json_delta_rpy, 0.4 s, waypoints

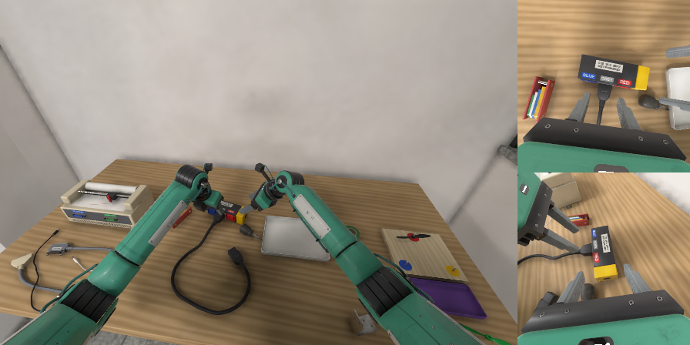R 751 89 897, 23 68 -69, 95 -32 0, 75. L 724 212 887, 35 -12 -93, -32 -95 0, 51. Camera 144 7 1477, 81 5 -58, 7 -100 0

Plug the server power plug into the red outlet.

{"right": {"position": {"x": 7.2, "y": 20.3, "z": -54.5}, "rotation": {"roll": -0.1, "pitch": 0.0, "yaw": -0.4}, "grip": 0.62}, "left": {"position": {"x": 11.5, "y": -4.9, "z": -43.3}, "rotation": {"roll": -0.1, "pitch": 0.0, "yaw": -0.4}, "grip": 0.40}}
